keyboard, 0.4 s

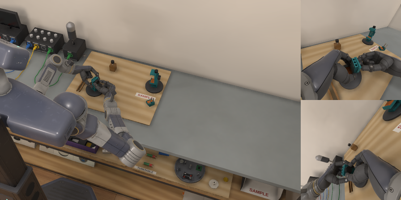R -230 1347 1192, -78 1 63, 61 27 74, 13, tips 14 25 125, 16 63 126, 6 44 74, -10 40 66, -22 40 59. L -257 1373 1212, 53 73 -44, -63 -1 -77, 28, tips 15 -25 124, 24 -66 125, 7 -68 125, -10 -43 56, -22 -42 51. Base. Camera 2255, 2 78 63, 100 -3 0

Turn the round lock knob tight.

R> d1 k29 e1 j24 x13 thumb 3 18 -5 index 3 -15 -6 middle 0 0 -2 ring 0 0 -2 little 1 0 -2 L> x15
